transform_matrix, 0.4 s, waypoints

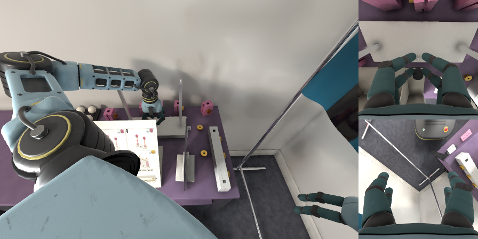R 368 -182 986, 0 0 -100, 0 100 0, 112, tips 19 -66 131, 19 66 131, -19 66 131, -19 -66 131. L 348 443 846, -1 0 -100, 71 -70 0, 10, tips 19 14 130, 19 -12 129, -19 -16 130, -19 15 130. Base. Head 44 52. Camera 107 53 1416, 44 43 -79, 69 -72 0
right matrix: -1.000 0.000 -0.002 0.368 0.000 1.000 -0.002 -0.182 0.002 -0.002 -1.000 0.986; gripper: 0.112; thumb: 0.019 -0.066 0.131; index: 0.019 0.066 0.131; middle: -0.019 0.066 0.131; ring: -0.019 -0.066 0.131
left matrix: 0.700 0.714 -0.006 0.348 0.714 -0.700 -0.003 0.443 -0.006 -0.002 -1.000 0.846; gripper: 0.010; thumb: 0.019 0.014 0.130; index: 0.019 -0.012 0.129; middle: -0.019 -0.016 0.130; ring: -0.019 0.015 0.130
base: 0.000 0.000 0.000
head: 0.764 0.906

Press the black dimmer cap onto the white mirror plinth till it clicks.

right matrix: -1.000 0.000 -0.001 0.368 0.000 1.000 -0.001 -0.184 0.001 -0.001 -1.000 0.985
left matrix: 0.702 0.712 -0.003 0.349 0.712 -0.702 -0.003 0.443 -0.004 0.000 -1.000 0.846; gripper: 0.000; thumb: 0.019 0.003 0.125; index: 0.019 0.004 0.121; middle: -0.019 0.006 0.120; ring: -0.019 -0.006 0.120
head: 0.762 0.906
